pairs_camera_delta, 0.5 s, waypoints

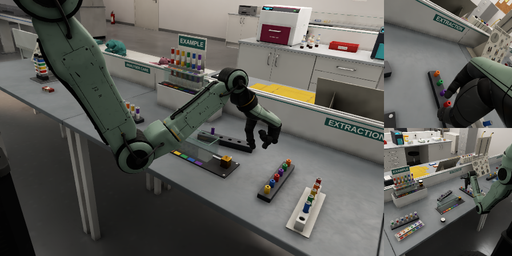R 227 55 913, -4 89 45, 99 -4 15, 11, tips 19 35 148, 20 78 150, 8 52 90, -13 48 80. Base. Camera 587, 5 -89 -45

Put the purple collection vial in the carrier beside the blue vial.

position x=-91 y=-79 z=+154 rotation rx=-0.1 ry=-0.3 rz=+0.5 grip=+1 thumb thumb_x=+0 thumb_y=+0 thumb_z=+0 index index_x=+0 index_y=-1 index_z=+0 middle middle_x=+0 middle_y=+0 middle_z=-1 ring ring_x=+0 ring_y=+0 ring_z=-1 | base forward=+0 left=+0 turn_left=+0.0
